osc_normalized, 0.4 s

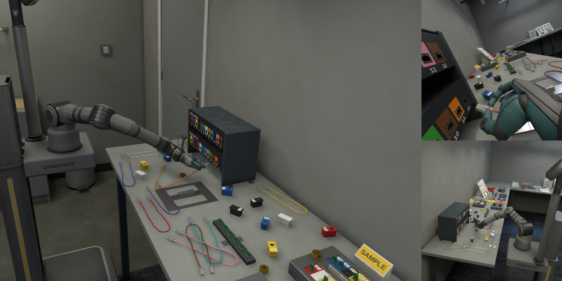R 599 -350 72, 87 -31 -38, -32 -95 2, 2, tips 15 28 91, 17 47 92, 6 38 52. Base. Camera 16 -1530 706, 42 83 -36, 90 -44 5

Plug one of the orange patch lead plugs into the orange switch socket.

[0.128, -0.004, 0.005, 0.002, -0.016, -0.038, 1.00, 0.000, 0.000, 0.000, 0.000, 0.000, 0.000, 0.000, 0.000, 0.000, 0.000, 0.000, 0.000]
